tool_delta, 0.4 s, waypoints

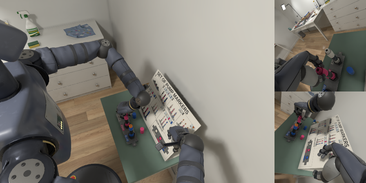R 141 727 357, 0 100 0, -8 0 100, 45, tips 15 16 124, 23 77 125, 6 77 125, -10 40 66, -22 40 60. L -84 804 569, 0 100 0, 95 0 -33, 18, tips 15 -31 124, 24 -63 125, 6 -64 125, -10 -43 56, -22 -42 51. Camera 929, -2 73 68, 100 3 0

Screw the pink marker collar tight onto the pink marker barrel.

R500500500t500500500i500500500m500500500r500500500l500500499 L500500500500501494502t500502500i500498500m500498500r500500500l500500500
